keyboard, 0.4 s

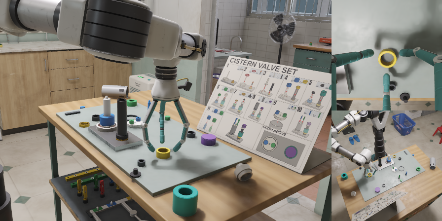R 6 393 876, 0 100 0, 11 0 -99, 61, tips 0 -37 199, 32 18 199, -32 18 199. Base. Camera 1240, 1 31 95, 100 -3 0

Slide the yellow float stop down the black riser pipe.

> f10 x13 thumb 0 6 0 index -5 -4 0 middle 5 -3 0
